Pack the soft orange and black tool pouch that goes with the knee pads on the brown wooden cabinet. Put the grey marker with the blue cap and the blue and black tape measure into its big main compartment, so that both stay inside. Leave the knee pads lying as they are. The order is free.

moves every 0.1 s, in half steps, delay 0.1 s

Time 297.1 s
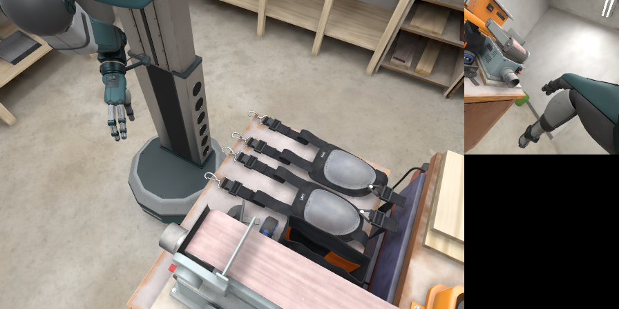C558 R429665376508588454506453412096t515488623i521606624m504606625e426569362

hold
Rt500498499i500502499
Rt500492497i500509496m500505498
Rt499485492i500516491m500514492
Rt500480487i500522485m500519487
Rt503483486i500515488m500518486
Rt503490490i500511489
Rt500496495m500506495
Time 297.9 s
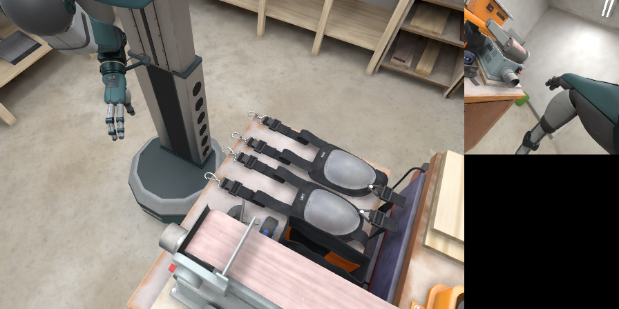C558 R429665376508588454506453412096t516468611i521624613m504624614e426569362

hold
Rt498501501i500499501m500499501
R509500496500496500500i500497502m500499501
R523500489501490502500t499507505i500493504m500496502
R544502476503482503500t500503502i500497502m500499501
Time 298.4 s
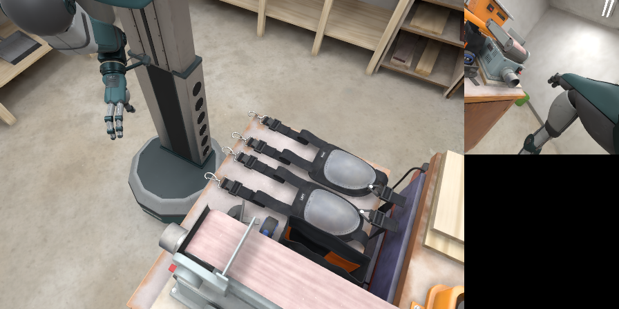C558 R430665376508588454506453412096t515465607i521628609m504629610e427569362

R568504466507474506500t500508505i500494503m500496501
R586504457507468508500t500500501i500501500m500499500
R596502453506468509500t500505504i500497502m500497502
R600500454506470509500t500498499i500502499m500501500
R602496453506472509500t500496498i500502499m500501501
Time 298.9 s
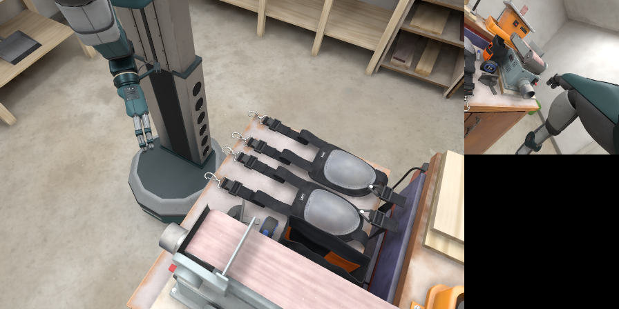C558 R447666366513591460529458414096t515471612i521624611m504625611e444556365

R603490455506474509500
R601482456506476509500i500502499m500501500
R600472458506478509500t500499499
R598466459506480509500
R597460462506480509500
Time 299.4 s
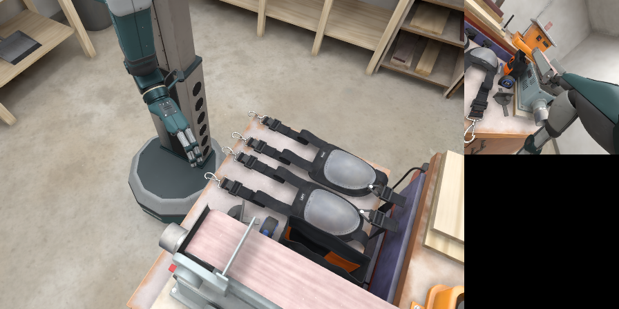C558 R473663354513594468551466421096t515467610i521626610m504627612e459537374

R597456462506482509500
R595450464506482509500
R594446465506484509500
R591444464504484509500
R589442464504486509500
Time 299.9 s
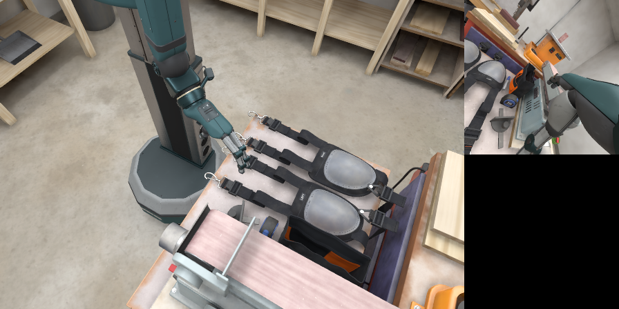C558 R498652344510596474566474429096t515467610i521626610m504627611e464520384

R588440467506486509500
R588438467506488509500
R589436469504488509500
R585436470504488509500
R585436470504488509500
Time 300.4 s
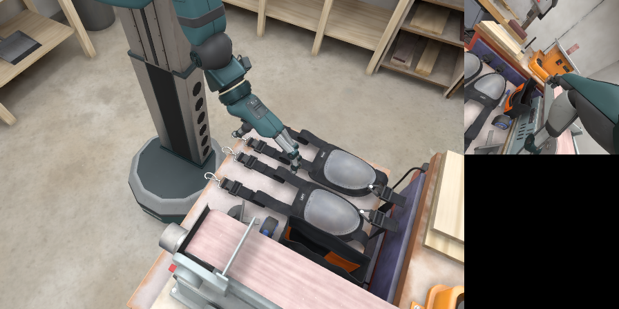C558 R520636335504598479576483437096t515467610i521626610m504627611e466511392

R586436468504488509500
R586436468504490509500
R586436468503490507500
R582438469503490507500
R579442471503490507500
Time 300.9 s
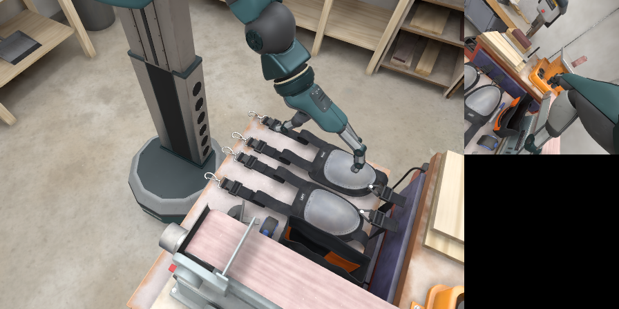C558 R542620327498599483583492445096t515467610i521626610m504627611e470511395

R564452477502492506500
R547466483501494504500
R527478491
hold
R501498502500500500500
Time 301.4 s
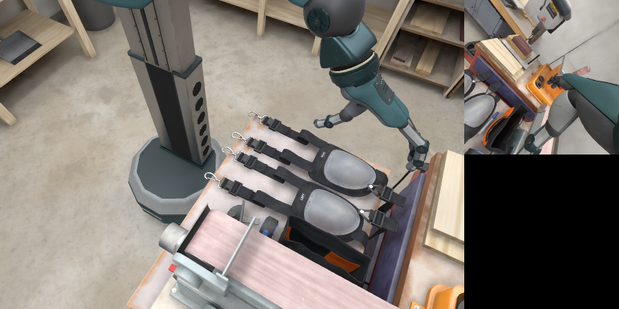C558 R557609321493599485586498450096t515467610i521626610m504627611e474519394

hold
hold
hold
R500502500
R498508501e500508500
R498516501e500516500
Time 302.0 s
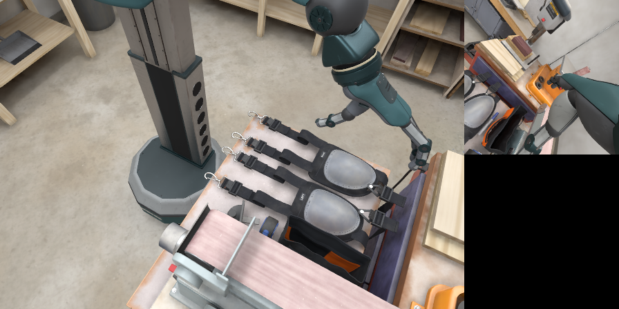C558 R557609321493599485587498450096t515467610i521626610m504627611e475519394

R500522500e500524500
R499530498e500532500
R500538500e500540500
R500544500e500544500
R500550500e502546499
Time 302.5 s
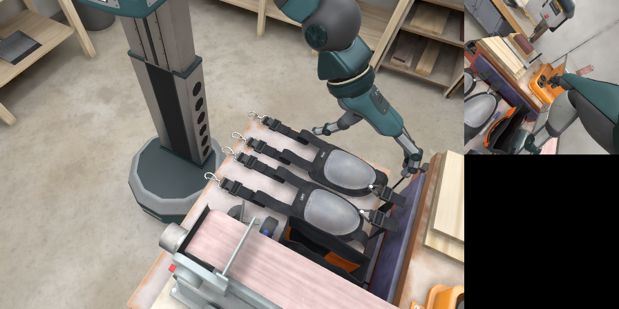C558 R557616321493599485587498450096t515467610i521626610m504627611e475526394

R498550501e502544499
R498546501e500544500
R500544500e500544500
R500540500e500542500
R500540500e500540500
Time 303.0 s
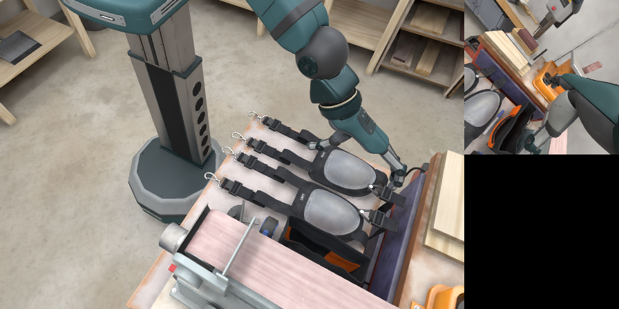C558 R557628321493599485587498450096t515467610i521626610m504627611e475538394

R500538500e500540500
R498538501e500540500
R498542501e500542500
R500542500e500542500
R500540500e500542500
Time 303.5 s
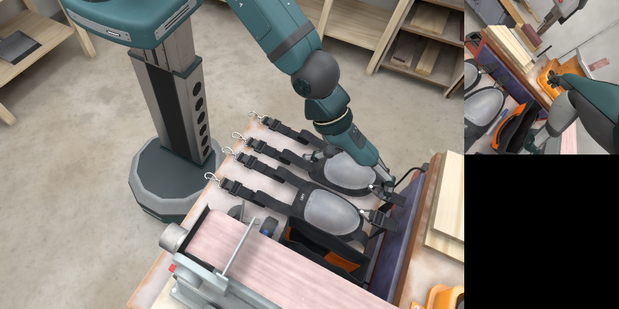C558 R557639321493599485587498450096t515467610i521626610m504627611e475548394

R500542500e500542500
R498542501e500542500
R500542500e500542500
R500540500e500540500
R500536500e500538500
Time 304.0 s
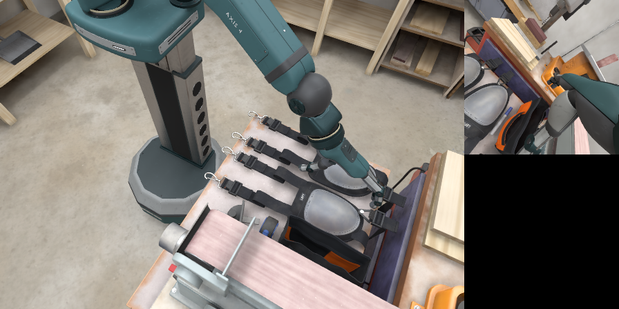C558 R557650321493599485587498450096t515467610i521626610m504627611e475560394

R498536501e498538501
R498540501e500542500
R500542500e500542500
R500540500e500540500
R500542500e500542500
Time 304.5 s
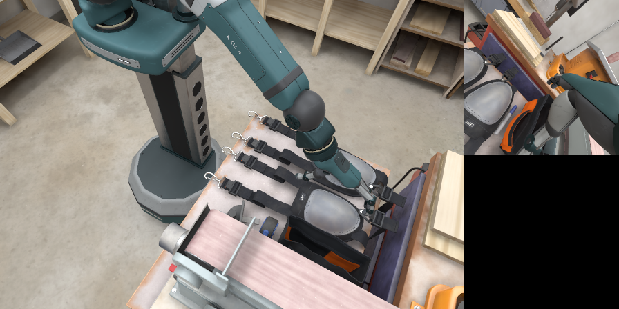C558 R557661321493599485587498450096t515467610i521626610m504627611e475570394

R500540500e500542500
R500540500e500540500
R500538500e500538500
R498538501e500538500
R498538501e498540501
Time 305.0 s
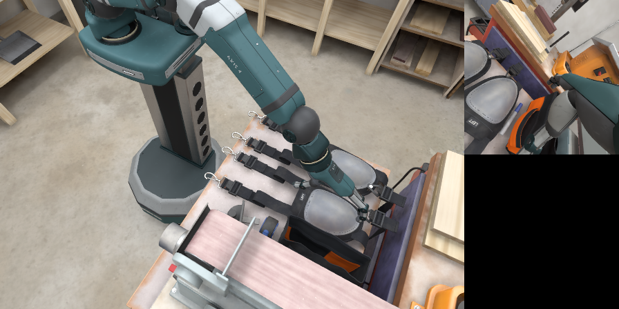C558 R557671321493599485587498450096t515467610i521626610m504627611e475581394

R500542500e500544500
R500544500e500544500
R500542500e500542500
R498540501e500540500
R499538503e500540500
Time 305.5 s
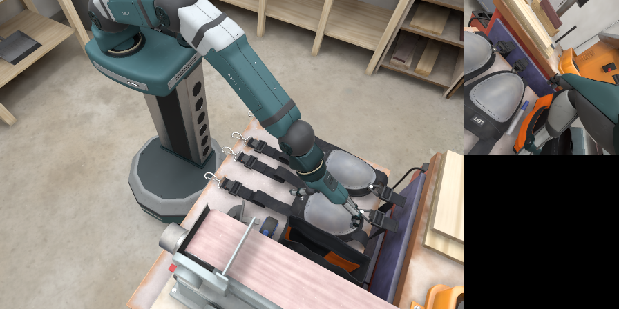C558 R557682321493599485587498450096t515467610i521626610m504627611e475592394

R500536500e499540503
R500530500e499536503
R500522500e498526501
R500512500e500516500
hold
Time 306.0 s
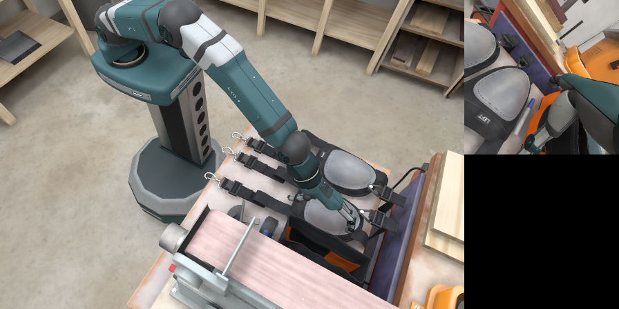C558 R557690321493599485587498450096t515467610i521626610m504627611e475601394

hold
hold
hold
R501516491
R503532481
R507548469500502500500
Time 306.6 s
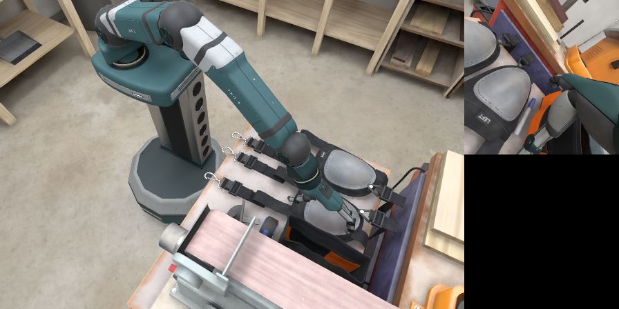C558 R557692321493599485586498450096t515467610i521626610m504627611e475603394

R509556464
R508560467499502498500
R505556470499502498500
R499550477
R498544484500502500500t500503503i500496504m500495504
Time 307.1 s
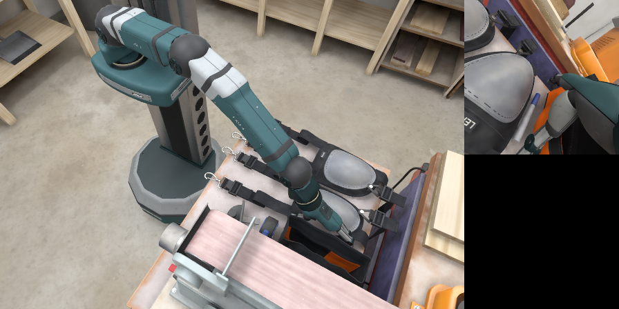C558 R559706312492599485585499448096t515467610i521626610m504627611e478619389

R496538489t500502501i500499500m500499500
R496532491t500505504i500497502m500498501
R498520494497500499500t500502502
Rt500502501i500496503m500498502
Rt500504502i500494503m500497502
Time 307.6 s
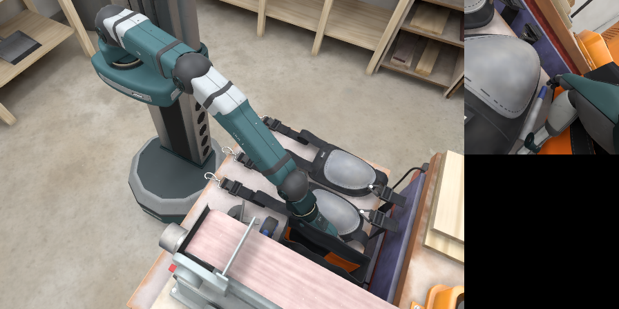C558 R558715309492599485585499447096t515471613i521623612m504624613e478629387

Rt500499499i500497503m500496503
Rt500506504i500491507m500489508
Rt500508505i500492506m500489508
Rt500509506i500495504m500493505
Rt500501502i500499500m500495503
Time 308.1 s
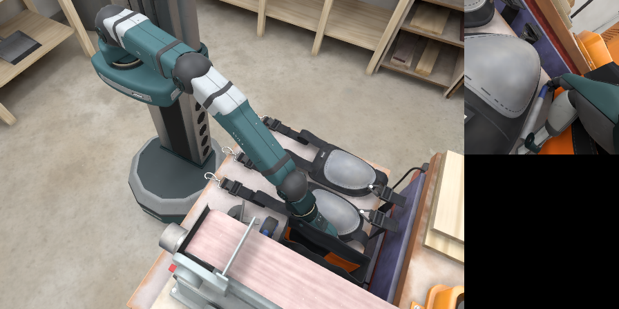C558 R558715309492598484585498447096t515475616i521615619m504614621e478629387

Rt500501499i500493503m500499500
Rt500506501i500489505m500497501
Rt500509502i500488504m500496500
Rt500510504i500487505m500495502
R498502501t500509504m500496501
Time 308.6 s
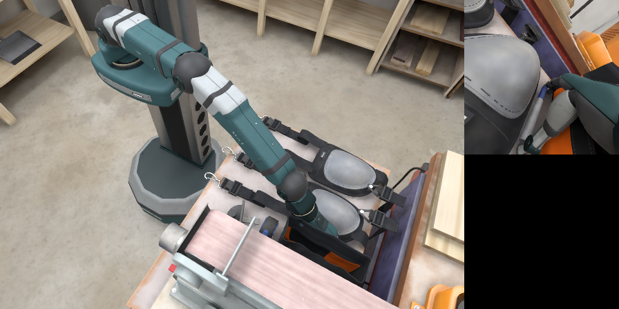C558 R558715309493598484585498447096t515478617i521614620m504609623e478628387

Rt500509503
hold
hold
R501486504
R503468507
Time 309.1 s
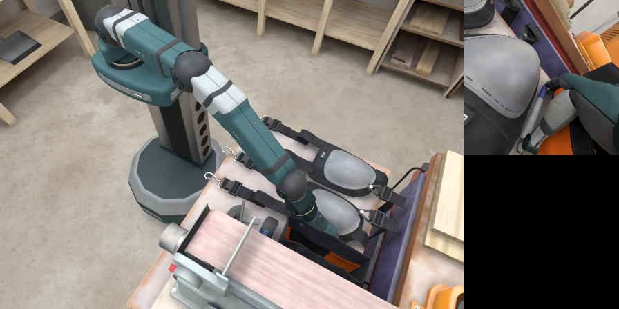C558 R558715309493598484585497447096t515481619i522615620m504608623e478628387

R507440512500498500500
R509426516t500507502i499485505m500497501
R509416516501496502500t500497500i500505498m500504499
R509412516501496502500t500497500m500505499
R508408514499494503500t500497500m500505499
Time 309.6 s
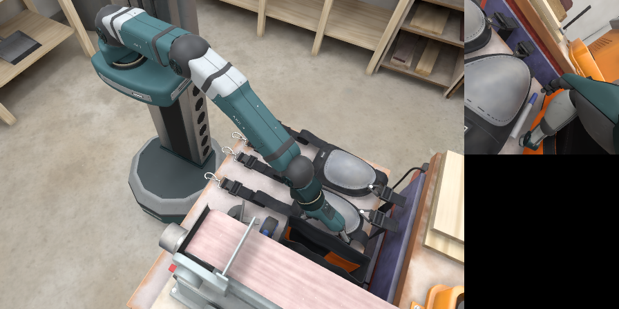C558 R560700313493598484586498449096t515488621i521601625m504605624e477616389

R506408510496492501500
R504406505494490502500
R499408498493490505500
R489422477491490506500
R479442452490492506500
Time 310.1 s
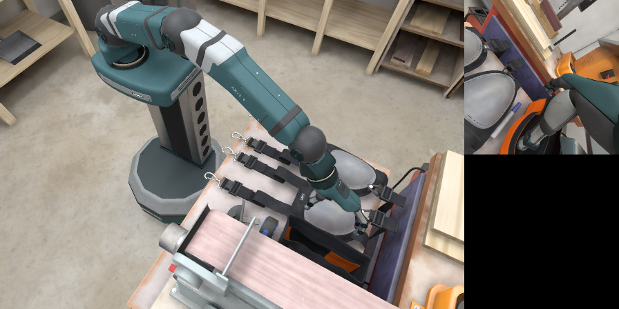C558 R561676314492597479589498455096t515485621i521609622m504610623e475604393

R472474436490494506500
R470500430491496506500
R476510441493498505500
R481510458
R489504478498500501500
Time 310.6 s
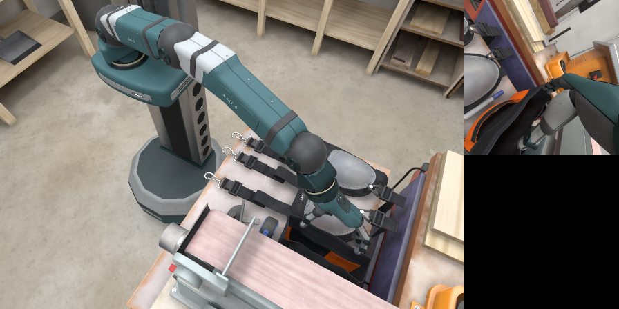C558 R555670299487595471591500459096t515485621i521609622m504610623e473611387

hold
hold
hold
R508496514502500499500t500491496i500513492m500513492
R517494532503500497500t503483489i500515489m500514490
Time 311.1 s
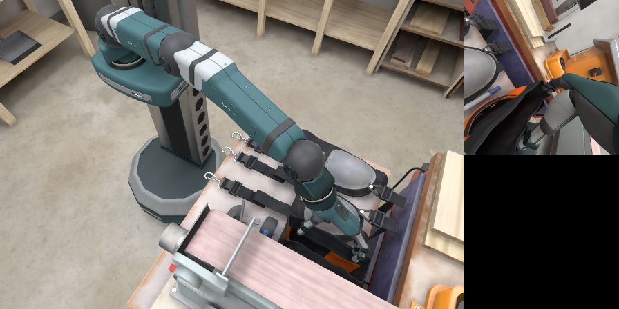C558 R554670297487595470591500459096t515485621i521609622m504610623e473614386

R529492551507502495500t500484489i500515489
R536496563510504494500t500491492i500508494m500507494
R535522561512508493500t498498497
R529552551514512492500
R516578528512514493500
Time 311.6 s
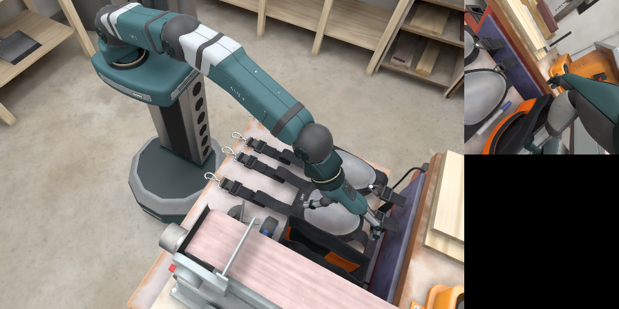C558 R562672311491597478590498456096t516467610i521626610m504626612e475608391

R506590510510514494500
R499592498509512494500
R495586493505508496500
R493580492502506499500
R493572488
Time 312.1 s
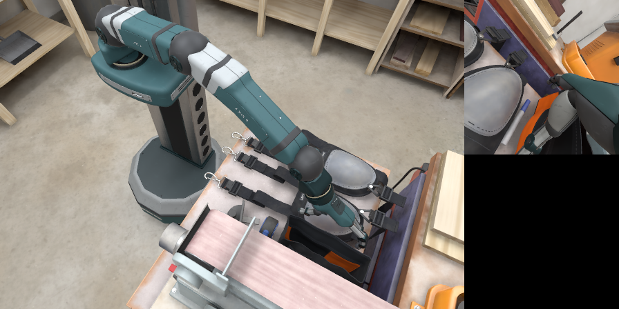C558 R563695312493599487584498446096t515467610i521626610m504626611e478616390

R493566488499502498500
R493562488499502498500
R492552490500502500500
R494542491500502500500
R495534493
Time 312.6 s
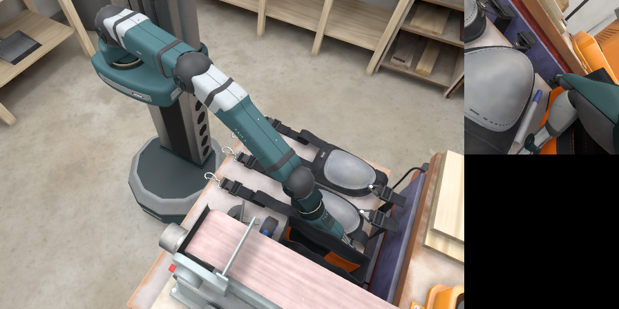C558 R561711309493599487583499445096t515467610i521626610m504626611e478629387

R496528495
R497518497
hold
hold
hold
R501500502502502499500t500502503i500499501
